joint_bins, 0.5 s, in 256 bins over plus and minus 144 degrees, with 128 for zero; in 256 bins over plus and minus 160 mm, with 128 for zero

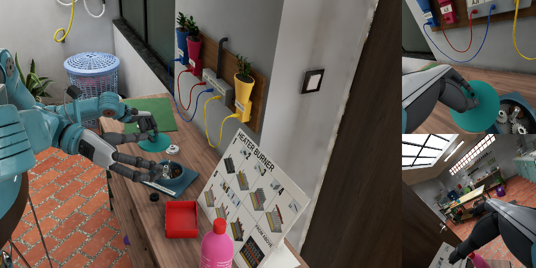R joints 124 20 -115 132 -141 112 30, 508 -108 449, 92 31 -25, 31 -95 -3, 96, tips 15 -12 123, 21 106 124, 4 106 125. L joints 1 31 7 114 4 -72 83, 481 431 134, 46 -20 -86, -41 -91 0, 9, tips 15 -29 124, 16 -61 125, 7 -44 63. Torso joints 328. Base. Camera 559 -697 877, 7 84 -54, 100 -6 5

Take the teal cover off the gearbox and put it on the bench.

128 128 128 128 128 128 128 255 128 128 128 128 128 128 128 128 128 118 128 136 120 132 143 125 0 128 128 128 128 128 128 128 128 128 128 128 128 128
